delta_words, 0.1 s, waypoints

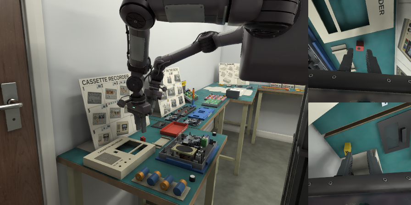R -20 332 1165, -20 96 -21, 72 0 -70, 30. L -47 326 843, 11 99 9, -67 0 75, 27. Base. Camera 1183, 1 24 97, 100 -3 0

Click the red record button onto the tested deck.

R right 0 close 1 L right 3 down 32 away 5 ccw 1 open 4 B501500500
